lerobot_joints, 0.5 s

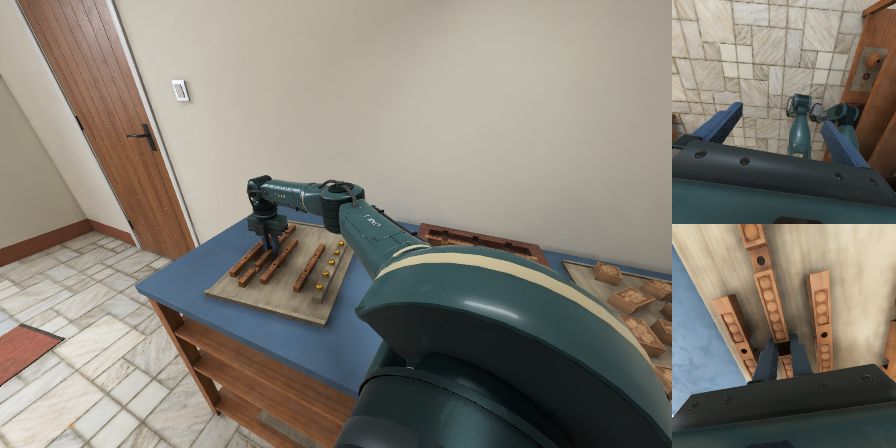R joints 85 44 -94 38 -86 83 68, 580 -477 24, -1 1 -100, -96 -27 0, 18. L joints 88 77 -71 137 101 -101 61, 300 280 148, 1 1 -100, 0 -100 -1, 110. Torso joints 295. Base. Head -57 30. Camera 78 -76 468, 47 -73 -50, -84 -54 0
{"right_j1.pos": 85.1, "right_j2.pos": 43.5, "right_j3.pos": -93.6, "right_j4.pos": 37.7, "right_j5.pos": -86.1, "right_j6.pos": 83.3, "right_j7.pos": 68.2, "right_grip.pos": 16, "left_j1.pos": 87.5, "left_j2.pos": 76.7, "left_j3.pos": -71.4, "left_j4.pos": 136.9, "left_j5.pos": 101.0, "left_j6.pos": -101.5, "left_j7.pos": 61.2, "left_grip.pos": 100, "t1.pos": 295.3, "forward.pos": 0.0, "left.pos": 0.0, "turn_left.pos": 0.0, "pan.pos": -57.2, "tilt.pos": 29.9}

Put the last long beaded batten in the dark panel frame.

{"right_j1.pos": 87.7, "right_j2.pos": 44.3, "right_j3.pos": -93.6, "right_j4.pos": 39.0, "right_j5.pos": -86.5, "right_j6.pos": 85.9, "right_j7.pos": 68.9, "right_grip.pos": 8, "left_j1.pos": 87.5, "left_j2.pos": 76.7, "left_j3.pos": -71.4, "left_j4.pos": 136.9, "left_j5.pos": 100.9, "left_j6.pos": -101.5, "left_j7.pos": 61.2, "left_grip.pos": 100, "t1.pos": 295.4, "forward.pos": 0.0, "left.pos": 0.0, "turn_left.pos": 0.0, "pan.pos": -57.0, "tilt.pos": 29.8}
